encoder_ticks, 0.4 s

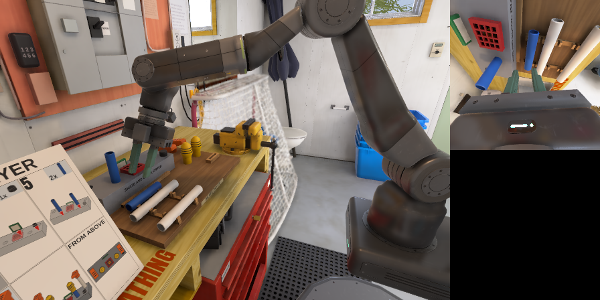R joints -22 47 54 20 65 94, 650 261 109, 14 38 -91, -96 -17 -22, 27. Torso joints 352. Base. Camera 244 637 376, 39 -83 -39, -91 -41 -3
1797,2578,2666,2276,2791,3116,27,352,0,0,2048

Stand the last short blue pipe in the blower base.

1852,2607,2658,2448,2824,3122,27,352,0,0,2048
